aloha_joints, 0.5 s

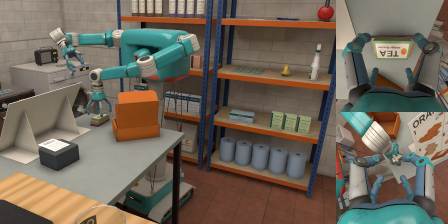R joints 65 66 -49 98 121 -73 116, 467 -196 1125, -3 67 -74, 26 -71 -66, 61, tips 0 -37 123, 37 0 123, 0 38 123, -38 0 123. L joints 76 0 -78 57 -104 79 -52, 441 -74 871, 0 -1 -100, -55 -84 1, 108, tips 0 61 123, 61 0 123, 0 -60 124, -61 0 123. Torso joints 514. Base. Camera 1485 1111 1424, -78 -53 -34, -57 82 2
[1.327, 0.008, -1.369, 0.995, -1.824, 1.372, -0.907, 0.86, 0.000, 0.061, 0.123, 0.061, 0.000, 0.123, 0.000, -0.060, 0.124, -0.061, 0.000, 0.123, 1.126, 1.157, -0.856, 1.707, 2.105, -1.267, 2.022, 0.49, 0.000, -0.037, 0.123, 0.037, 0.000, 0.123, 0.000, 0.038, 0.123, -0.038, 0.000, 0.123, 0.514, 0.000, 0.000, 0.000]

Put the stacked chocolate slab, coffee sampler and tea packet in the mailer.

[1.327, 0.000, -1.373, 0.984, -1.829, 1.364, -0.913, 0.86, 0.000, 0.061, 0.123, 0.061, 0.000, 0.124, 0.000, -0.061, 0.123, -0.061, 0.000, 0.124, 1.126, 1.156, -0.857, 1.706, 2.105, -1.267, 2.023, 0.49, 0.000, -0.038, 0.123, 0.038, 0.000, 0.123, 0.000, 0.039, 0.123, -0.038, 0.000, 0.124, 0.514, 0.000, 0.000, 0.000]
